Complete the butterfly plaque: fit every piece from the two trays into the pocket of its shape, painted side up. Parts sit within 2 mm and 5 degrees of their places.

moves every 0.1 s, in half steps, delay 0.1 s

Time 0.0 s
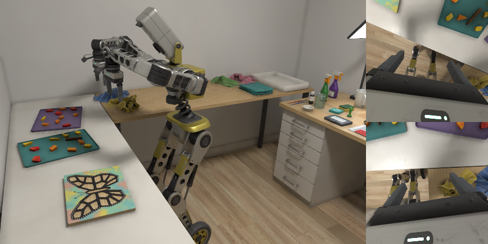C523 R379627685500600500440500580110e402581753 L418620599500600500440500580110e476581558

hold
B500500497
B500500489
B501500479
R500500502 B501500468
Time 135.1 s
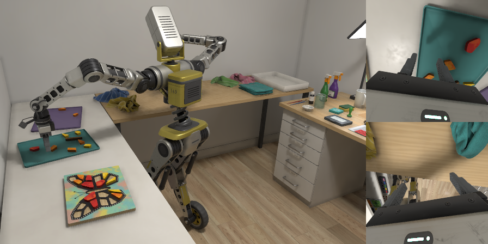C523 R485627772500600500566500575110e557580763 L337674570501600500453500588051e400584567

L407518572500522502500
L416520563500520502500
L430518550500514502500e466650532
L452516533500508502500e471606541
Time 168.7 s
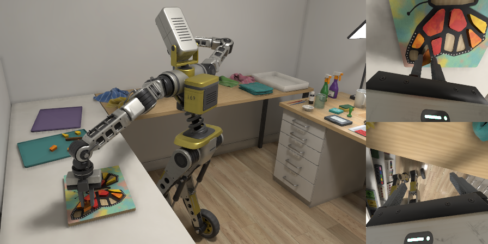C523 R494627747500600500558500581110e565581745 L418679470500600500598500518022e463597520

hold
hold
L498504504
L495508507
L495510507
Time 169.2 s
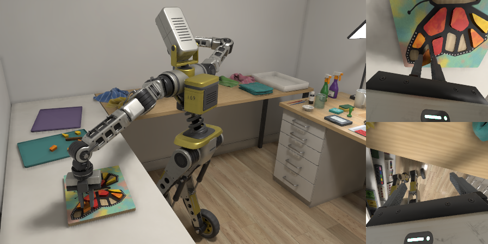C523 R494628747500600500558500581110e565580745 L418679471500600500598500518022e463597520

L498512504
L500512502
L500508500
L500506500
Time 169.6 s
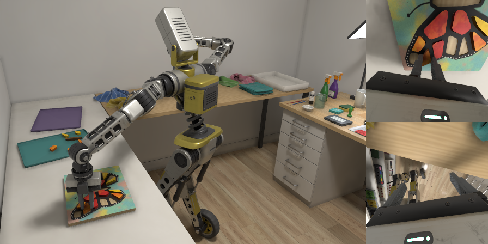C523 R494627747500600500558500581110e565580745 L417682472500600500598500518022e463598520

hold
hold
hold
L500500500500500500514
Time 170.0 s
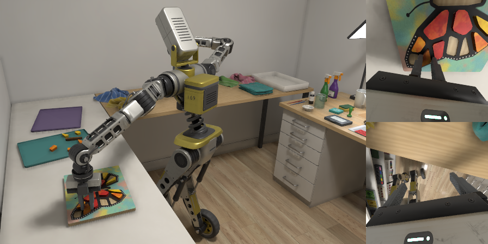C523 R494628747500600500558500581110e565580745 L417682472500600500598500518022e463598520

L500500500500500500504
L500492500500500500495
L500480500
L497472508500500500497
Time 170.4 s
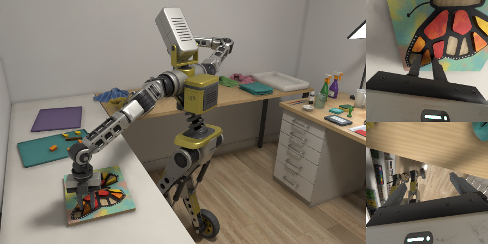C523 R494627747500600500558500581110e565580745 L417680472500600500598500518031e463597520

L491472523502498500500
L485474545502494500519
L474478572500490500500e509450511
L465484593500488500500e502446514
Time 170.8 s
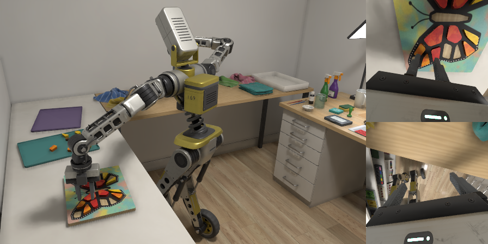C523 R494628747500600500558500581110e565580745 L414675481500600500598500522045e465589521

L460492608500488500500e494454513
L457496612500486500500e487462513
L457498614502486500500e476466513
L457500616502486500500
